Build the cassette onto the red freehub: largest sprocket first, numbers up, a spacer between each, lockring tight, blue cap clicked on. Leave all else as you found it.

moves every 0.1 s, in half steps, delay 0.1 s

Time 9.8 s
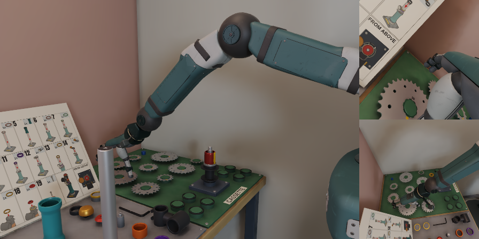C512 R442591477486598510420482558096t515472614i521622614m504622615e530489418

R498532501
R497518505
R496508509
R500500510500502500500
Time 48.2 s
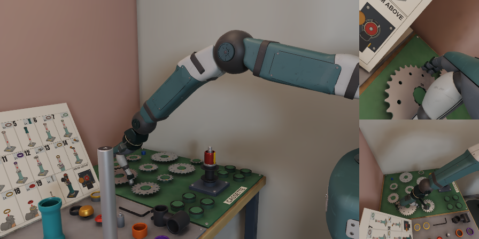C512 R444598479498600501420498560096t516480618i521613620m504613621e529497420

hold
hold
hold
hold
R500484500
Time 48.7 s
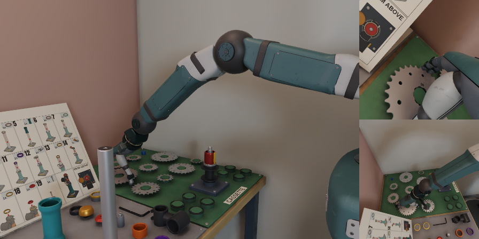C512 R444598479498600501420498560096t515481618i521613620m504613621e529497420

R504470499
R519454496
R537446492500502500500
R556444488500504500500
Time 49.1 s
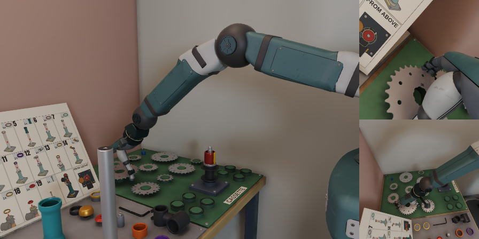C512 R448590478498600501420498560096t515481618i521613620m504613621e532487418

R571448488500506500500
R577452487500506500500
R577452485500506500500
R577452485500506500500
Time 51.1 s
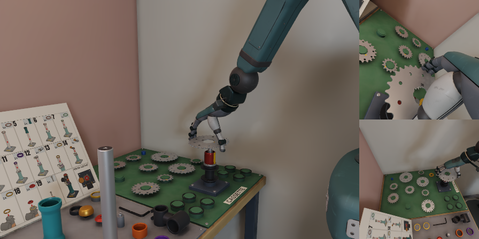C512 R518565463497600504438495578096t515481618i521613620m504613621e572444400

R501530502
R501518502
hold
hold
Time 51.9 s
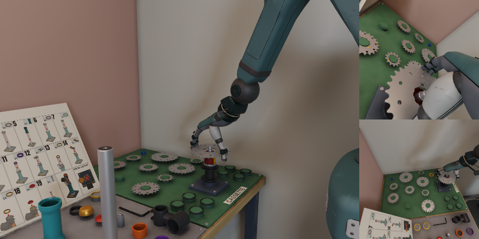C512 R519571463498600504438496578096t515481618i521613620m504613621e570446404

R500508500
hold
hold
hold
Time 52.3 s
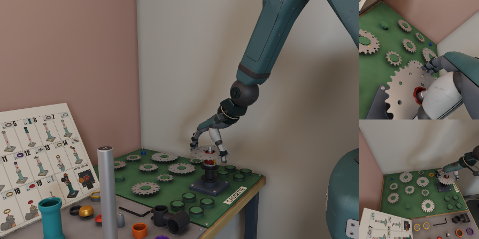C512 R518572464498600504438496578096t515481618i522613620m504614621e569446404

R502500500
R502502500t499504501i500493502m501494501
R502502500500504502500
R500500500497508505500
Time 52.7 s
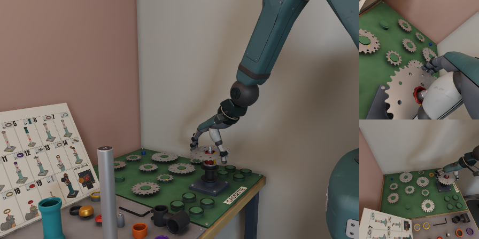C512 R518573464497600504439496579096t515481618i522613620m505613621e569447405

R500500500497510505500
R502500500497508505500
R502500500497506503500
hold
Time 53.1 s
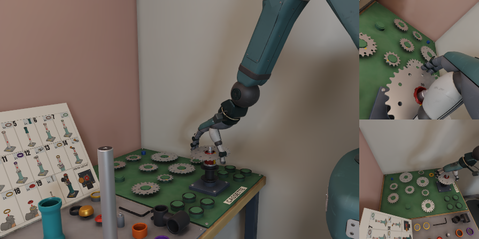C512 R518573464494600501444496582096t514481618i522612620m505613621e569447405

Rt501503502i498494503m499494502
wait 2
Rt502505501i499494502m499495501
R504502501
R504506501
R504510501
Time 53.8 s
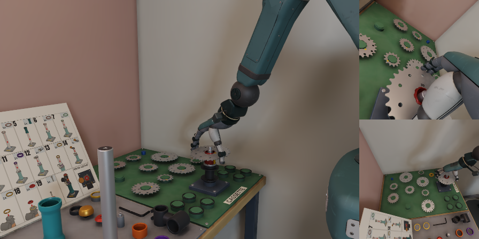C512 R518573464494600501444496582096t516481619i522612621m504613622e568447405

R504514501
R504520501t498503501m499494501
R504524501
R504526501
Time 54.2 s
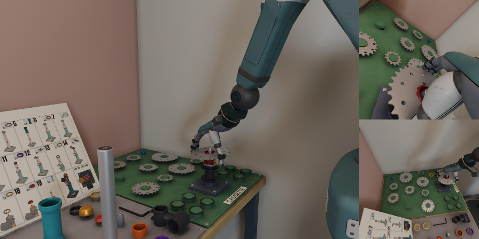C512 R518576464494600501444495583096t518482619i522614620m504611622e567448407

R502528500t496503501m501499501
R502534500t497502501m501500500
Rt497501500i499492503m501500500
R502526500t499501501i498492504m500499500
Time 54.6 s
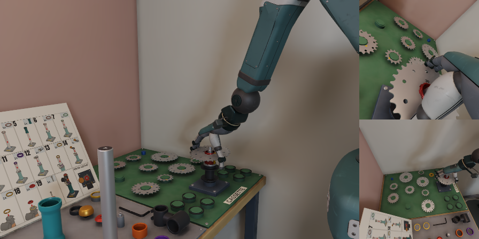C512 R518578464493600502444495583096t518479618i523619617m504612621e566449408

Ri499496503
Rt499500500i499499501m500501500
Rt499499499i499498500m500503498
Rt499497498i499500499m500504497
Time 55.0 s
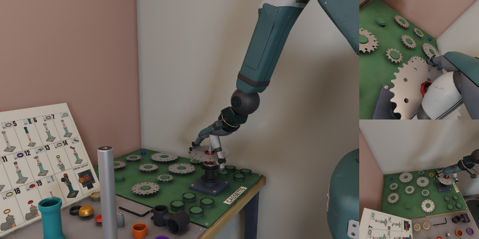C512 R518578464494600501444495583096t521477617i524625614m504614621e566450409

Rt496496497i498497500m500506495
Rt493496497i497494502m500506496
Rt491497497i496491504m500504498
Rt491497497i496491504m500501500
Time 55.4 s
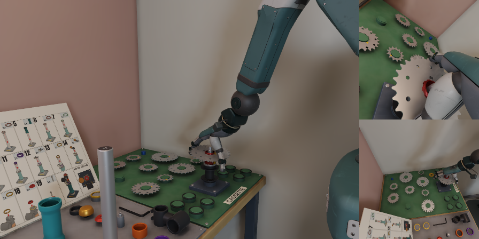C512 R519579463494600501444496583096t520472614i523625612m504621616e566450409

Rt493502500i497496501m500501499
Rt496509505i498496502m500499500
Rt497512507
hold
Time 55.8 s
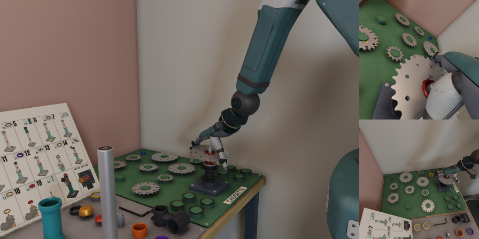C512 R519579464494600501444496583096t519467611i523625611m504621616e566450409

Rt497507504i499496502
Rt499502501i499498501
Rt499498498i500501499m500502499
Rt499497496i499503497m500504497
Rt499497497m500506496
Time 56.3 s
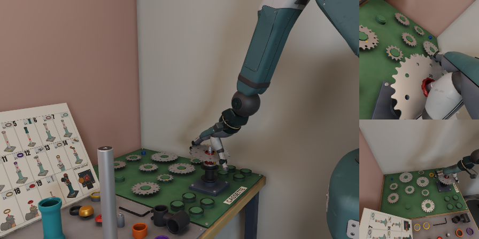C512 R519580464494600501444496583096t520464607i523628608m504623614e566450409

Rt499498497
Rt499499499m500502498
R496504501t499499499i500500501
R498490501
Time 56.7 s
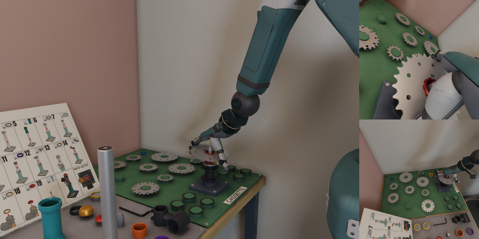C512 R519580463494600500444497583096t518462606i522629607m504626611e565450409

R497472503
R499460504t499500500
R500456500t499500500m500503497
R500456500t499501500i499501499m500504497
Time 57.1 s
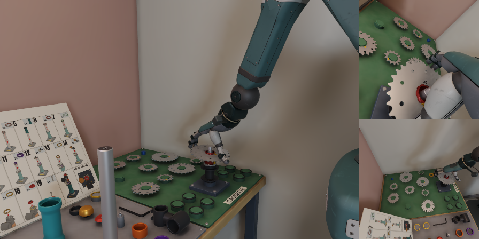C512 R518572464494600501444496583096t517462605i522629608m504627611e569446405

R500458500t498505505i499494505m500495505
R504460501497500495500t498513511i499488510m500489510
R508464500492498492500i499488510m500488510
R514474501485498484500t499511507i500486509m500487508
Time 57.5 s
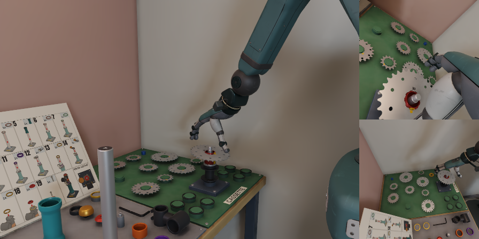C512 R519564464497600498443499582096t515472614i521619616m504619618e574443399

R520484501478498479500t500507504i500492505m500494504
R522488501476498478500i500493503m500494503
R520492501478498480500t500504502i500497502m500496502
R513504499487498487500t500505502i500498501
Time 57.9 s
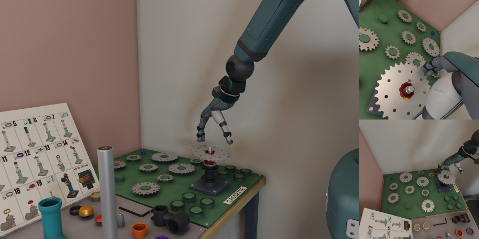C512 R524561463512598483444521580096t515480619i521610622m504611623e575443399

R504516501495498495500t500502501i500497502
R500516502t500508502i500490503m500495501
R499510504t500502501i500499500m500501500
R499506504t500508503i500496501m500497501
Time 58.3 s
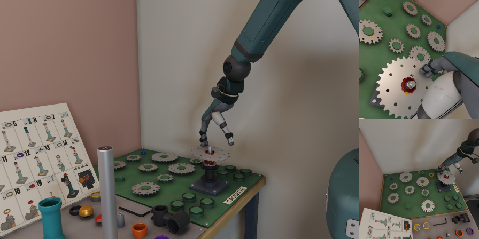C512 R525564463514597481444524579096t515487621i521603625m504607624e573444401

R499506504t500498500i500506498m500502500
R499506504
R500506502
R500506500
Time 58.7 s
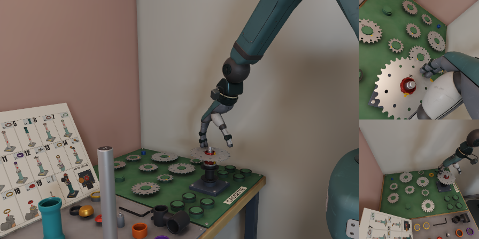C512 R524565464514597481444524579096t515485621i521609623m504609624e572444402

R500506500m500501500
R500502500
R500496502
R500490502
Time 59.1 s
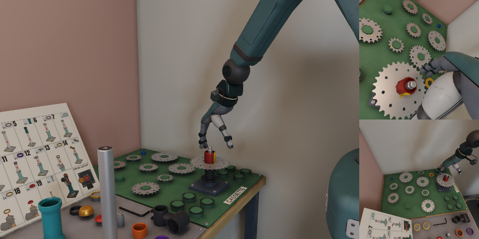C512 R524565464514597481444524579096t515485621i521609623m504609624e572445403

R500486502501500502500
R493492503510500509500
R487502501519498515500
R485508501525498518500
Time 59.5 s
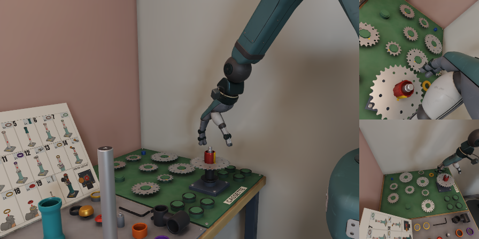C512 R523564465509599488442515580096t515485621i521609623m504609624e573443401

R486512499525498518500
R490508498516498512500
hold
R500500500502500500500
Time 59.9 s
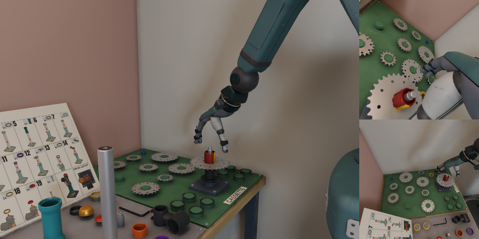C512 R520565465500600500441500580096t515485621i521609623m504609624e573443400

hold
hold
hold
R503482507500502500500t500510503i500488503m500487501
R510464517500504500500
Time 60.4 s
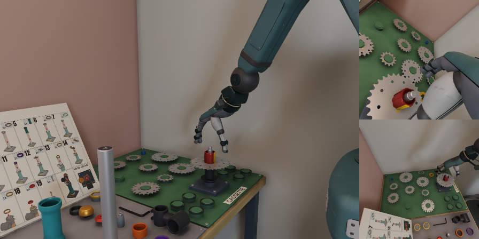C512 R521565465500600500441500580096t515485621i521609623m504609624e574443400

R528468546500512500500t500509503
R544484576500518500500t500505501i500488500m500487500
R554498595500522500500t500504500i500488500m500487500
R556506593502520500500t500512500i500489500m500488500
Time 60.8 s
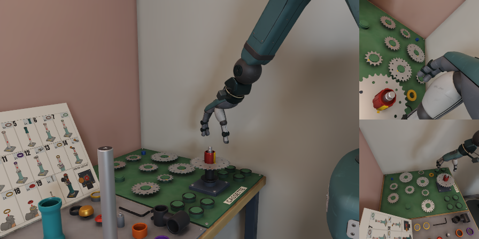C512 R527560477500600500449500586081t515496625i521592626m504592625e576444403

R546536574502516500500t500512500i500488500m500489500
R533570551502510500500t500512500i500495500m500495500
R517594524t500511500i500495500m500495500
R505598503t500502500i500498500m500499500
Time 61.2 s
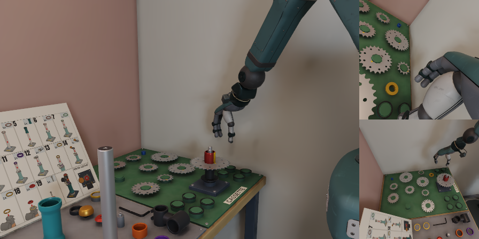C512 R535570490500600500458499591056t515509624i521580626m504580625e574451416

R499580494t501511499i500489499m500494499
R497556493502498500500t500504500i500498500m500499500
R499528496t500503500i500498500m500499500
Ri500504500
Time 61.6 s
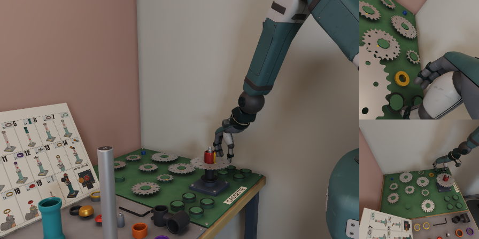C512 R535585489500600501457499590043t516517624i521574625m504576625e570458423

hold
Rm500501500
hold
hold
R499518498
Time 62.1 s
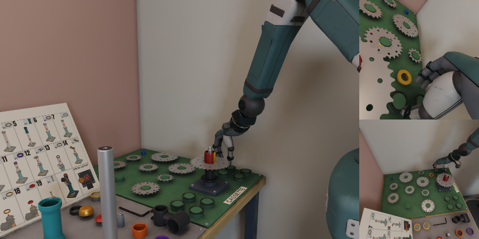C512 R535585489499600501457498590046t516516624i521577625m504578625e570458423

R495536495
R493542494500498500500
R495536495
R499530496
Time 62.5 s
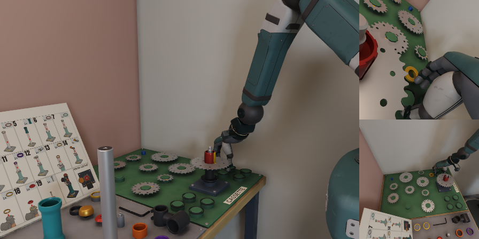C512 R534593488499600501456499590046t516516624i521577625m504578625e568462427

R500524498
hold
R500504500
hold
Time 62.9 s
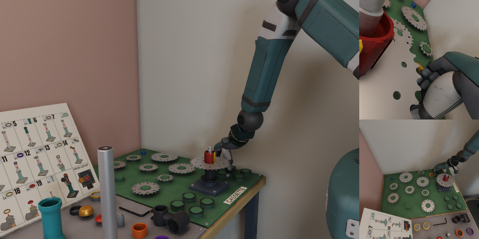C512 R534596488499600501456498590046t516516624i521577625m504578625e567464429

Rt500505500i500496500m500496500
hold
Rt500505500i500496500m500496500
Rt500505500i500496500m500496500
Ri500496500m500496500
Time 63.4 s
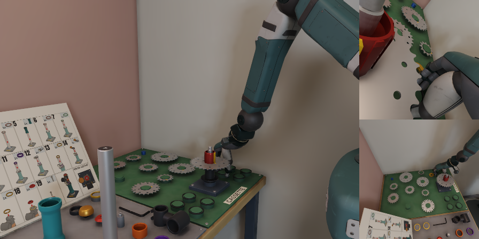C512 R534596488499600501456498590038t516521625i521573625m504573625e567464429

Rt499500500i500501500m500501500
Rt500504499i500499500m500500499
Rt500506499i500498500
Ri500496500m500498500
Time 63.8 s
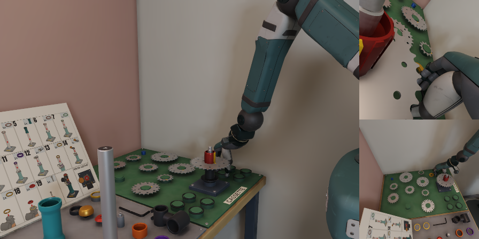C512 R534596488499600501456498590037t515522624i521573626m504573625e567464429

Ri500496499
Rm500497500
hold
hold
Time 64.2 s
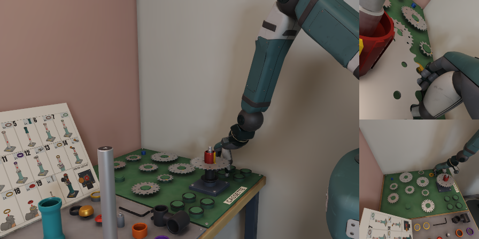C512 R534596488499600501456498590036t515522625i521572625m504573625e567464429

R500488500
R500476500
R500462500
R501450502
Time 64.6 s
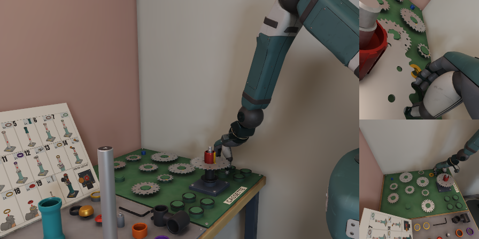C512 R534591488499600502456498590036t515522625i521572625m504573625e568461426

R503432503
R503416505500502500500
R503404505
R503402505
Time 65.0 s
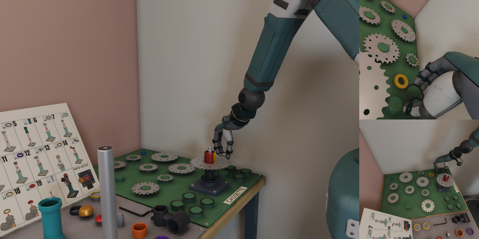C512 R534574489499600502457498590036t515522625i521572625m504573625e573452416

R497412495500498500500
R488430481500496500500
R478458464500492500500
R470482452500490500500
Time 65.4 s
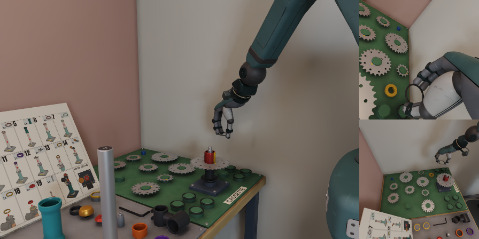C512 R532560485499600502455498589036t515522625i521572625m504573625e577444405

R466498445498488500500
R466502445498488500500
R466502445500486500500
R466502445500486500500
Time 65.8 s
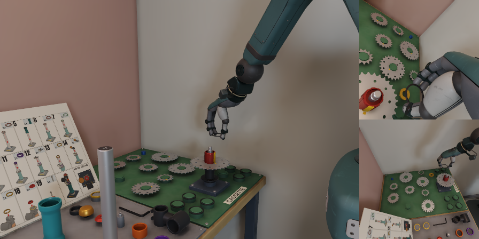C512 R526559474499600502446498584036t515522625i521572625m504573625e576442400

R469508450500488500500
R473516457500490500500t501506499
R482524473
R491530488498498500500
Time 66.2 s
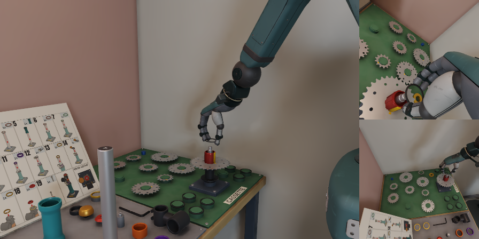C512 R520563465499600502440498580036t516522624i521572625m504573625e574442398

R495532495
R496528499500500500500
R498518500
hold
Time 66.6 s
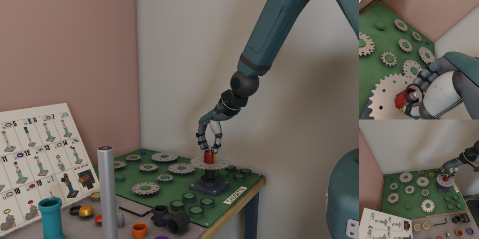C512 R520568465499600501440498580036t516522624i521572625m504573625e572444402

hold
hold
R502504499
R502508499
R500508500
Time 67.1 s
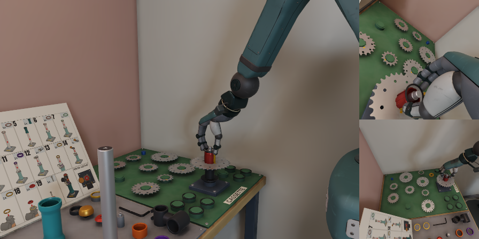C512 R520569465499600501440498580036t516522624i521572625m504573625e571445402

R500508500
R500508500
R500508500
R500510500
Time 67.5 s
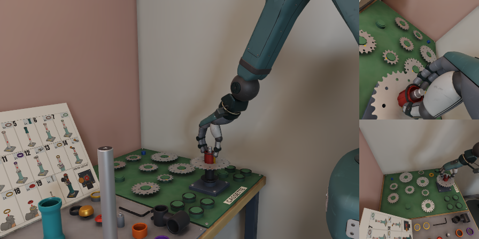C512 R520570465499600501440498580036t516522624i521572625m504573625e570446404

R500512500
R500516500
R500518500
R500518500
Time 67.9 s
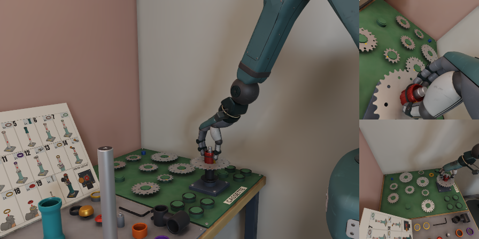C512 R520573465499600501440498580036t516522624i521572625m504573625e569447406

R500516500
hold
Rt501504500i500498500
Rt500501500i500499500m500499500
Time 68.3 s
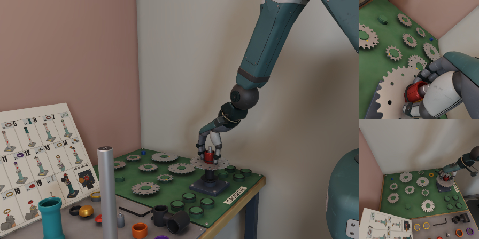C512 R520576465499600501440498580036t516522624i521572625m504573625e568448407

Rt500499500i500501500m500501500
Rt500497500i500503500m500503500
Rt500495500i500505500m500506500
Rt500492500i500506500m500506500
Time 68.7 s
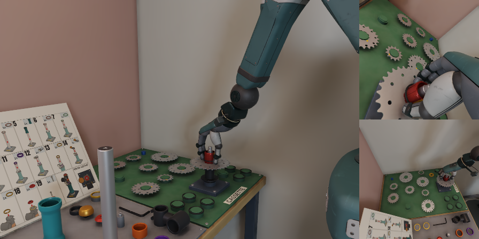C512 R520576465499600501440498580039t516520625i521575625m504575625e568448407

Rt499492500i500503500m500504500
Rt499493500m500501500
hold
hold
